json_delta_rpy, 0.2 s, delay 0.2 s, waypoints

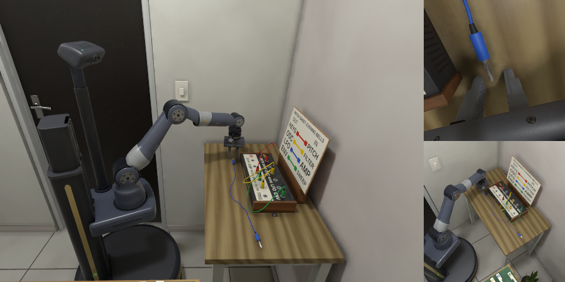R 629 -21 14, -3 -3 -100, -89 45 1, 27. Base. Camera 19 -983 696, 39 80 -46, 90 -43 3

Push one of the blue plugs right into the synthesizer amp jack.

{"arm": {"position": {"x": -5.6, "y": -13.3, "z": 1.7}, "rotation": {"roll": 7.0, "pitch": -3.8, "yaw": 0.3}}, "base": {"forward": -0.3, "left": 0.2, "turn_left": 0.0}}
